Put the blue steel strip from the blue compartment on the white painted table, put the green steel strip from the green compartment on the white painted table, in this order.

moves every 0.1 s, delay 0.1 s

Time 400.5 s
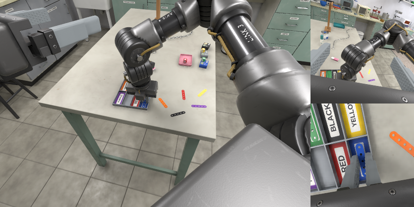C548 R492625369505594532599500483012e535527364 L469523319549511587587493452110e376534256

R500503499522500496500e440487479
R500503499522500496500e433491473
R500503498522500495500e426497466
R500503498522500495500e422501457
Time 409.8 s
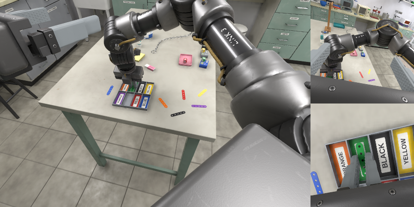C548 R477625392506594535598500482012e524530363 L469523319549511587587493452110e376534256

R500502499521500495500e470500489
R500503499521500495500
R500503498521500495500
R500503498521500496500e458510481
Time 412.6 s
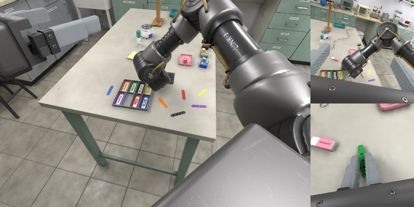C548 R513625411515557581598500482012e535534366 L469523319549511587587493452110e376534256

R500500500500500500510
R500500500500500500508
hold
hold
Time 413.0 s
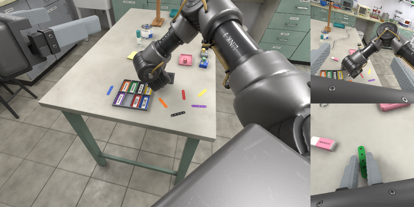C548 R513625411515557581598500482022e535534366 L469523319549511587587493452110e376534256

R500497500
R500492500
R500483499
R499474496
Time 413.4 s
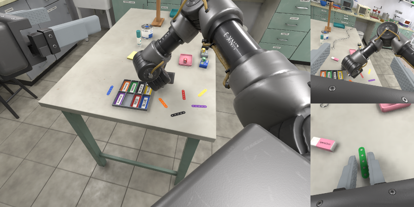C548 R513623411515557581598500482020e535532365 L469523319549511587587493452110e376534256

R498464491
R497455486e502463490
R496451481e495453484
R496452478e487449478
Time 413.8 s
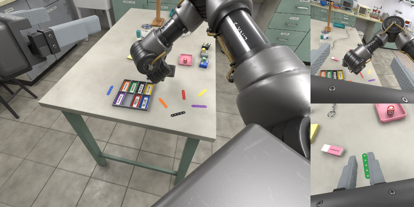C548 R512609407514557581598500482020e536519362 L469523319549511587587493452110e376534256

R497464481e487459480
R499481489
hold
hold
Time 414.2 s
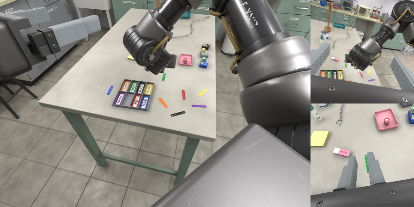C548 R511597401514557581598500482020e533508357 L469523319549511587587493452110e376534256

hold
hold
hold
hold
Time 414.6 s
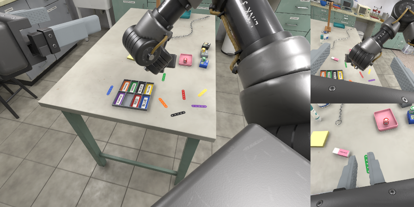C548 R511597401515557581598500482020e533508357 L469523319549511587587493452110e376534256

hold
hold
hold
hold
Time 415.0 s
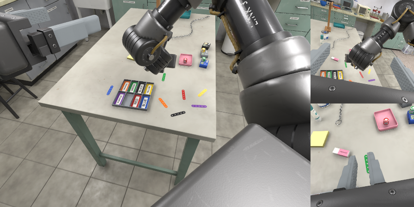C548 R511597401515557581598500482020e533508357 L469523319549511587587493452110e376534256

hold
hold
hold
hold
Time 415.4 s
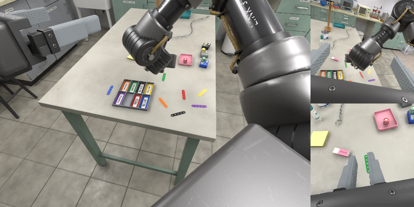C548 R511597401515557581598500482020e533508357 L469523319549511587587493452110e376534256

hold
hold
hold
hold
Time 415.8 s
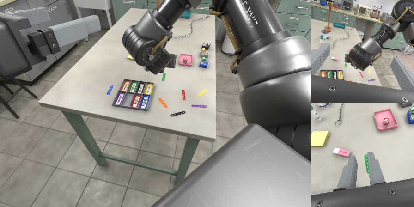C548 R511597401515557581598500482020e533508357 L469523319549511587587493452110e376534256

done
